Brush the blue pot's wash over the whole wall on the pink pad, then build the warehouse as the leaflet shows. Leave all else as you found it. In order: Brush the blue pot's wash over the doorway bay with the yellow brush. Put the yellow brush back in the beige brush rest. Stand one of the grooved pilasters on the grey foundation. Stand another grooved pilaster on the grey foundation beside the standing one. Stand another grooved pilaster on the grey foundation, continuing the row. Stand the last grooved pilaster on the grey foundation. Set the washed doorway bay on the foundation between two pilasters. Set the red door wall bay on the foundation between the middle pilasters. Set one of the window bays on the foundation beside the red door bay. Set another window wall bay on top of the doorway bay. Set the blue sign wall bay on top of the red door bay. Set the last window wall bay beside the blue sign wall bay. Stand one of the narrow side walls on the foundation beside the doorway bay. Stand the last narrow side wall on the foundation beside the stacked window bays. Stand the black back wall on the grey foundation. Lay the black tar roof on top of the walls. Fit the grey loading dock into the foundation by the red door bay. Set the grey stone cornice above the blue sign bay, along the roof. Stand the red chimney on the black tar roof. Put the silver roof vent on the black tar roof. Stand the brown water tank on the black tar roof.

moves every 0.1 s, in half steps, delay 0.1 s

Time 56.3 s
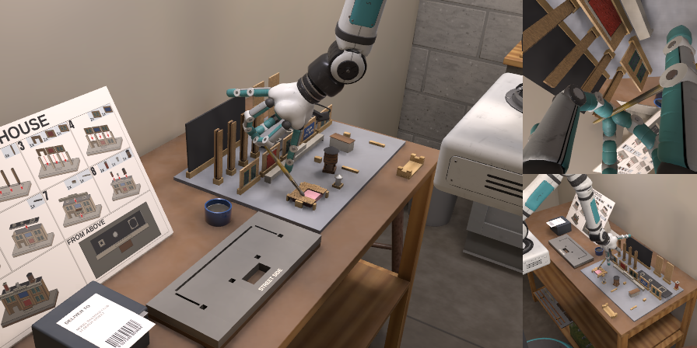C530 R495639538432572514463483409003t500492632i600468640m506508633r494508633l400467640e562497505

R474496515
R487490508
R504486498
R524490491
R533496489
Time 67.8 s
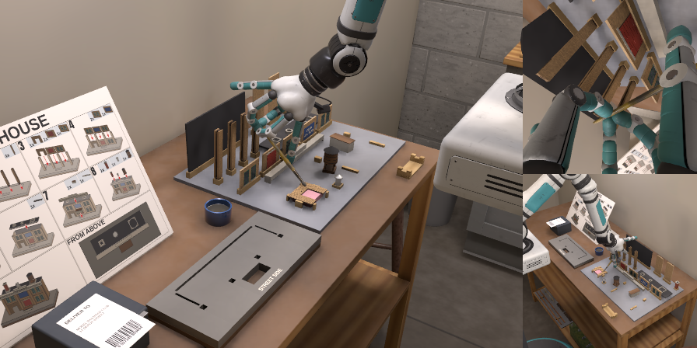C530 R497638548432572514463483409003t500492632i600468640m506508633r494508633l400467640e564499510

R506486495
R530486482
R548490475
R555498473
R553504475
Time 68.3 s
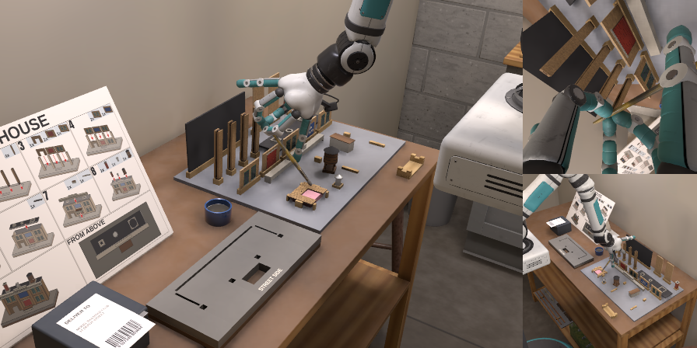C530 R504636544432572514463483409003t500492632i600468640m506508633r494508633l400467640e568495509

R529506487
R507508500
R495508506
R491504506
R483500510
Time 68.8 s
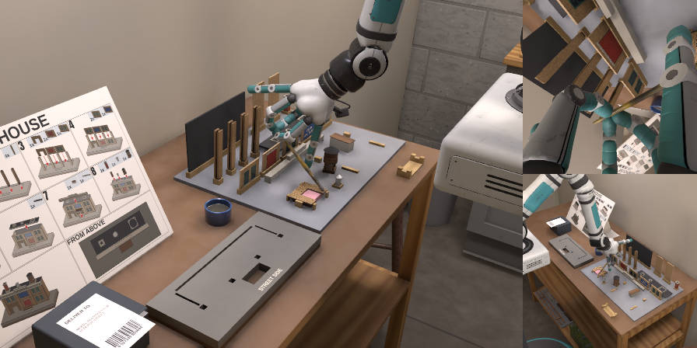C530 R507638543432572514463483409003t500492632i600468640m506508633r494508633l400467640e568496510

R475498517
R470498520
R470500518
R470498518
R473496517
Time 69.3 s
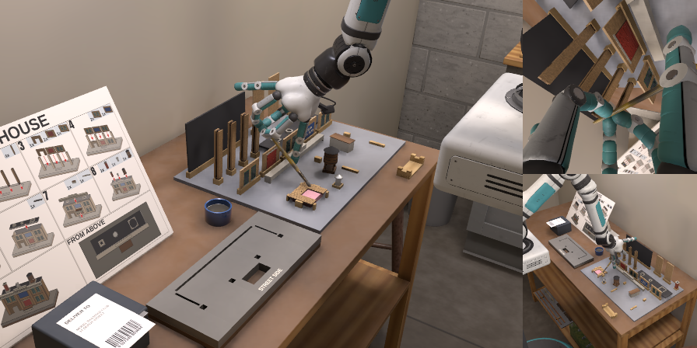C530 R498639548432572514463483409003t500492632i600468640m506508633r494508633l400467640e565499510

R488492506
R502486497
hold
hold
R503498500
